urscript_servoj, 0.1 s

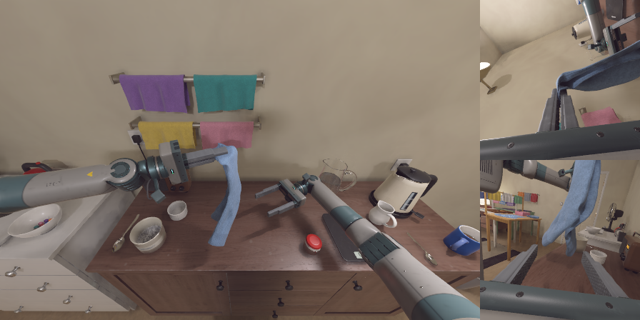R joints 44 28 -42 64 132 -96 -92, 582 -98 267, -41 91 -5, 91 41 2, 90. L joints 84 60 -90 131 -37 -5 17, 558 52 537, 40 -92 1, 22 8 -97, 4. Torso joints 751. Base. Head 0 35. Camera 144 1 801, 82 0 -58, 0 -100 0
servoj([0.7704, 0.4822, -0.7259, 1.1094, 2.3093, -1.6685, -1.6094]) # right
rq_move(75) # right
servoj([1.4727, 1.0527, -1.5696, 2.2869, -0.6373, -0.0856, 0.3037]) # left
rq_move(247) # left
set_torso([0.751])
set_base([0.000, 0.000, 0.0000])
set_head([0.0003, 0.6097])

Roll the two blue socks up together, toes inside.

servoj([0.7588, 0.4751, -0.7153, 1.0878, 2.3368, -1.6812, -1.6074]) # right
servoj([1.5029, 1.0460, -1.5659, 2.2654, -0.6523, -0.0371, 0.2888]) # left
set_base([0.000, 0.000, 0.0001])
set_head([-0.0015, 0.6096])
